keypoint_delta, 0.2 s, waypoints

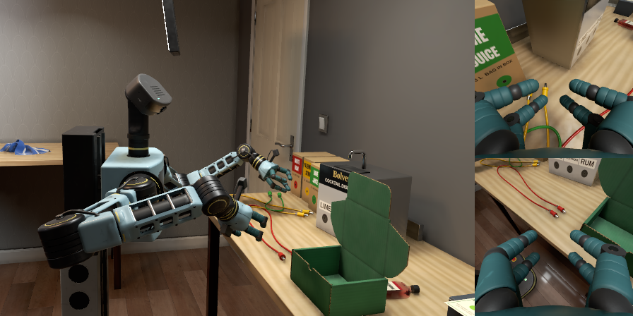R 46 392 1122, 42 57 70, 86 0 -52, 44, tips 19 -30 131, 19 30 131, -19 30 131, -19 -30 131. L 211 425 1726, 74 48 -47, -53 -1 -85, 33, tips 19 25 110, 19 -25 109, -19 -17 128, -19 17 128. Base. Camera 546, 1 18 98, 100 -4 0

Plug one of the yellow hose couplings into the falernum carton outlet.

R500500500495501501503501497t500499500i500501501m500501501r500499501 L523523513520497520506497518t500500500i500500500m500496503r500504503 B500500500
